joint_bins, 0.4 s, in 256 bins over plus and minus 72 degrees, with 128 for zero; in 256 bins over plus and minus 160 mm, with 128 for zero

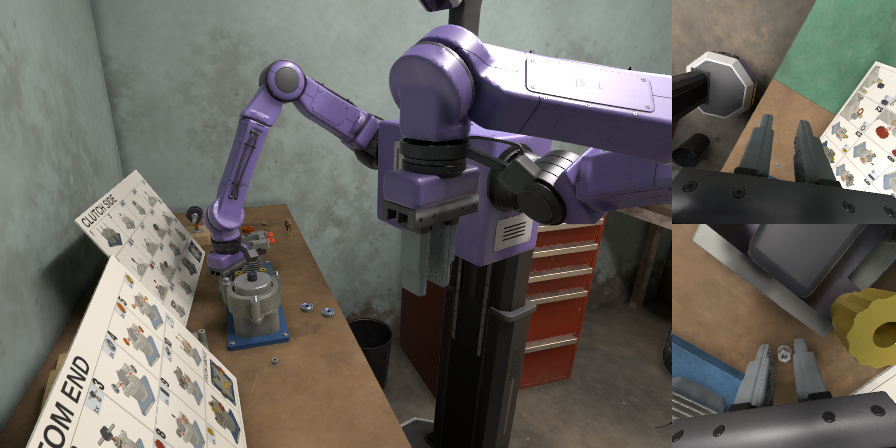R joints 131 11 1 105 -11 -31 76, 476 -285 16, 0 0 -100, 85 52 0, 24. L joints 153 68 49 112 -21 -125 -4, 421 330 317, 0 0 -100, 100 7 0, 26. Torso joints 784. Base. Camera 718 639 534, -48 -81 -34, -86 51 -1

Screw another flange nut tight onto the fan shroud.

130 128 128 129 128 127 128 0 128 128 128 128 128 128 128 69 128 128 128 128
